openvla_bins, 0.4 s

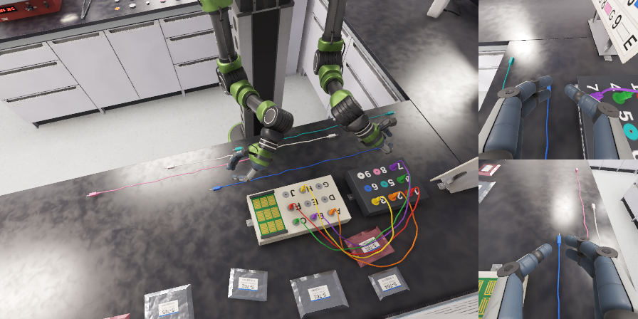R -18 42 910, -73 47 49, -31 -87 38, 20, tips 0 -19 145, 12 18 147, -12 18 147. L 533 -69 937, 80 10 60, 18 90 -40, 19, tips 0 19 145, 12 -18 146, -12 -18 146. Base. Camera 920, -6 -51 -86

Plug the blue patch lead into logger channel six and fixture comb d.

97 151 160 134 111 126 40 128 128 128 128 128 128 128 128 128 144 128 170 144 141 131 40 128 128 128 128 128 128 128 128 128 128 128 128
